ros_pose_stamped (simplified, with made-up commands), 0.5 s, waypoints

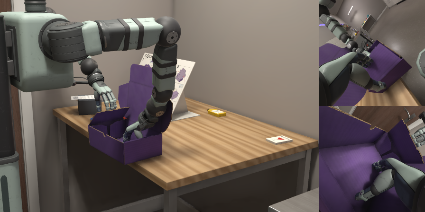R 374 -37 773, 5 4 -100, -31 95 3, 81, tips 13 -10 103, 18 89 104, 3 90 105, -11 90 102. L 331 122 886, 2 -21 -98, -7 98 -21, 66, tips 13 0 104, 18 -79 105, 4 -79 105, -10 -80 102. Base. Camera -357 -1296 1307, 54 81 -25, 83 -55 1
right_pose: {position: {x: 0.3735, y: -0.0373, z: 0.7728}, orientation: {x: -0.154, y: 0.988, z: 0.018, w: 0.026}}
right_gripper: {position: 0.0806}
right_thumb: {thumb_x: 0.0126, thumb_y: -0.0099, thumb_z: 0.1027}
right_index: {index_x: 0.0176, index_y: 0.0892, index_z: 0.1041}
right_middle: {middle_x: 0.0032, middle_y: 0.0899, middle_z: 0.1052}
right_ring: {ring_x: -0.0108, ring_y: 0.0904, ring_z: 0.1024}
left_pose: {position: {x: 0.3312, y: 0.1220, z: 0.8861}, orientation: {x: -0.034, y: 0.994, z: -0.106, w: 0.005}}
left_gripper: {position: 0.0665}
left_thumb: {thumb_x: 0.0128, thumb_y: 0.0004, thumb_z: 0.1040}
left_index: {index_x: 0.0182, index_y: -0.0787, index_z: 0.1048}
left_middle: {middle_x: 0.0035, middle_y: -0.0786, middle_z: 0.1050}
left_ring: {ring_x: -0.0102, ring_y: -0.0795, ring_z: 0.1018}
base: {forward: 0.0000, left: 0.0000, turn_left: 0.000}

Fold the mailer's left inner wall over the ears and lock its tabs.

right_pose: {position: {x: 0.3728, y: -0.0386, z: 0.7632}, orientation: {x: -0.152, y: 0.988, z: 0.009, w: 0.023}}
right_gripper: {position: 0.0703}
right_thumb: {thumb_x: 0.0128, thumb_y: -0.0020, thumb_z: 0.1047}
right_index: {index_x: 0.0176, index_y: 0.0809, index_z: 0.1054}
right_middle: {middle_x: 0.0035, middle_y: 0.0839, middle_z: 0.1050}
right_ring: {ring_x: -0.0108, ring_y: 0.0854, ring_z: 0.1024}
left_pose: {position: {x: 0.3325, y: 0.1091, z: 0.8770}, orientation: {x: -0.033, y: 0.995, z: -0.097, w: 0.003}}
left_gripper: {position: 0.0669}
left_thumb: {thumb_x: 0.0129, thumb_y: 0.0011, thumb_z: 0.1047}
left_index: {index_x: 0.0171, index_y: -0.0787, index_z: 0.1059}
left_ring: {ring_x: -0.0102, ring_y: -0.0793, ring_z: 0.1018}
base: {forward: 0.0000, left: 0.0001, turn_left: 0.000}
